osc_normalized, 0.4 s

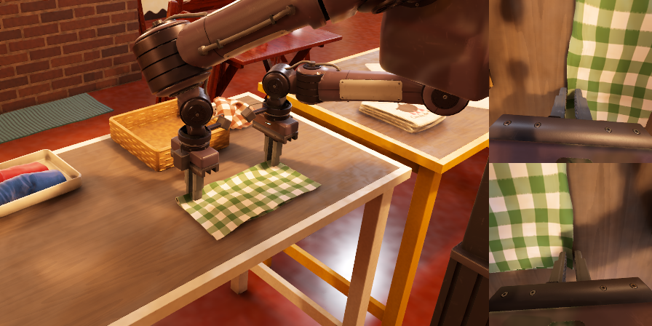R 471 -22 15, 2 0 -100, 100 2 2, 13. L 468 221 15, 2 0 -100, -100 -2 -2, 13. Base. Camera -335 810 666, 64 -59 -50, -66 -75 4

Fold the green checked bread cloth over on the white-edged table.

[0.025, -0.001, -0.006, 0.000, -0.017, 0.000, 0.76, 0.026, -0.002, -0.011, 0.001, -0.019, 0.001, 0.76, 0.000, 0.000, 0.000]
